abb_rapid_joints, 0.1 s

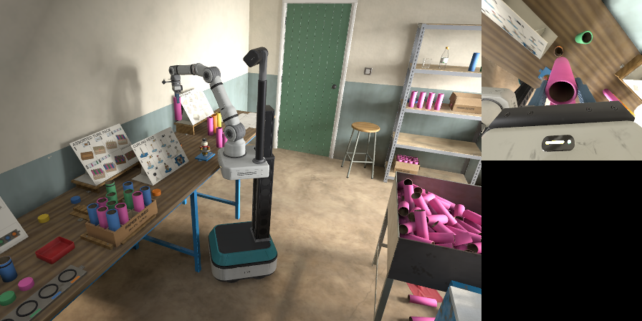R joints 50 25 73 0 82 -60, 428 -440 449, 0 -1 -100, 18 -98 1, 53. Torso joints 590. Base. Camera 389 1908 1057, -17 -88 -43, -98 19 1
MoveAbsJ [49.9,24.8,73.5,-0.4,81.6,-60.2], vmax, fine, tool0;
g_MoveTo 53.1;
Set_torso [590.3];
Set_base [0.0,0.0,0.0];

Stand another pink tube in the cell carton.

MoveAbsJ [44.1,19.8,77.5,-0.2,82.8,-54.4], vmax, fine, tool0;
g_MoveTo 51.1;
Set_base [-0.3,0.0,0.0];
